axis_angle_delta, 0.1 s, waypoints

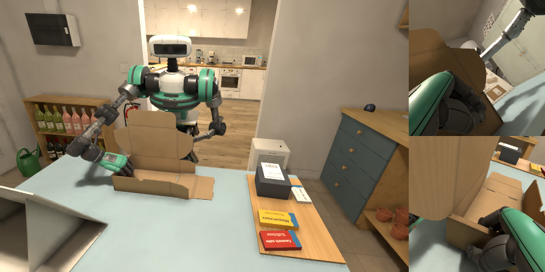R 523 -100 829, -41 4 -91, -4 100 7, 3, tips 20 40 122, 26 58 125, 4 58 123, -12 58 120, -26 57 109. L 429 -50 859, 57 -63 -53, -36 40 -85, 0, tips 15 -41 124, 21 -51 126, 5 -50 125, -13 -51 122, -27 -53 109. Base. Camera 1177 303 1341, -90 -8 -43, -11 99 4

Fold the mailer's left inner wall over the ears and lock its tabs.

right position: 0.2 0.0 -0.2; rotation: -0.12 0.97 -0.21 0.1; gripper: 0.0; thumb: 0.0 3.0 -1.6; index: -0.7 -2.0 -0.9; middle: 0.0 -0.5 -0.2; ring: 0.0 0.2 0.0; little: -0.1 0.0 0.0
left position: 0.2 0.0 -0.1; rotation: 0.07 1.00 -0.01 0.2; thumb: 0.1 -0.3 -0.1; index: 0.0 0.3 -0.1; middle: 0.0 0.1 -0.1; ring: 0.0 0.0 0.0; little: 0.0 -0.1 0.0
base: 0.0 0.0 0.0
